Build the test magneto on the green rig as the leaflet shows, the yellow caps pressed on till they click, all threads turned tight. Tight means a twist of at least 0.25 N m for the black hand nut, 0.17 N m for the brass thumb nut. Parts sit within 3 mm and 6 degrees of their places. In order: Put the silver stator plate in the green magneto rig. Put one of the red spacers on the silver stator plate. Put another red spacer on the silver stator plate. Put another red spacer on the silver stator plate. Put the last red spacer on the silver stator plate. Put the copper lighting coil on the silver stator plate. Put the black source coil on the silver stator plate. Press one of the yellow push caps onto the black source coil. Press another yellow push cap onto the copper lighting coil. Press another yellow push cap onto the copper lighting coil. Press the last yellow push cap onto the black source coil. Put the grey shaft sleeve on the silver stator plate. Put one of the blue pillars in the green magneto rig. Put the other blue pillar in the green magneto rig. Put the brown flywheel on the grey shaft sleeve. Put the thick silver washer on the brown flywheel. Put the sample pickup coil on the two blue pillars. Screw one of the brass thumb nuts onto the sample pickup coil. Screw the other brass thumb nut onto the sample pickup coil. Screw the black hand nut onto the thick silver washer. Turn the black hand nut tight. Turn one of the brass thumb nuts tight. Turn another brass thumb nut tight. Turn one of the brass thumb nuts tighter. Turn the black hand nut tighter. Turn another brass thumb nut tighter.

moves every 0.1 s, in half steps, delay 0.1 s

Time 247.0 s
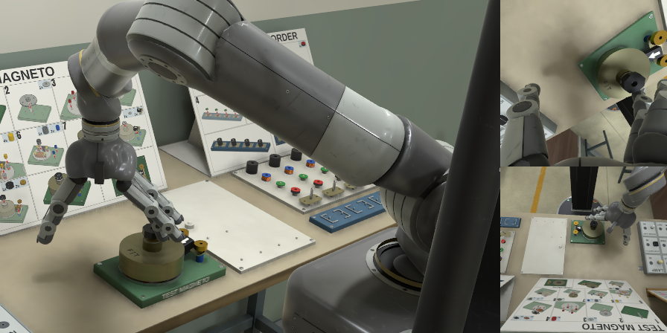C524 R459674555505600501599495510152t500407676i530625657m500599674r470624657e491564473

R477496501m500491504
hold
Rm500498501
hold
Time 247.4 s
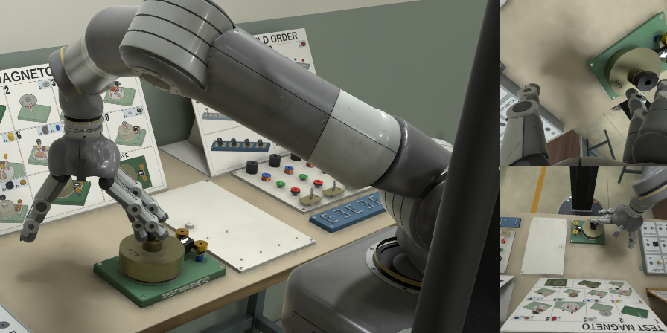C524 R455673555505600501599495510152t500407676i530625657m500590678r470624657e490565473

R500496500
R501484502
R505470505500500502500
R519460517499500504500
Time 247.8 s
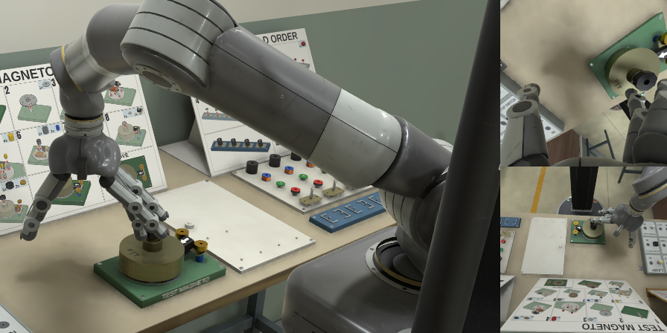C524 R455671556505600501599495510152t500407676i530625657m500590678r470624657e492562473

R538460530500500508500
R558478549499500514500
R575498566498500518500
R581512573497500520500
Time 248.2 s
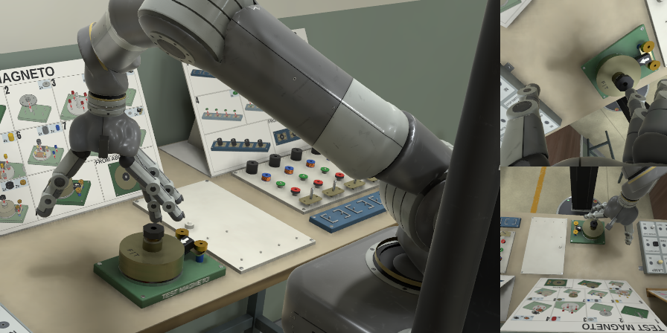C524 R465665564497600500599503510152t500407676i530625657m500590678r470624657e497553481

R577520566498500518500e519476573
R561530552499500514500e508494562
R542538537500500510500e502504552
R523538522
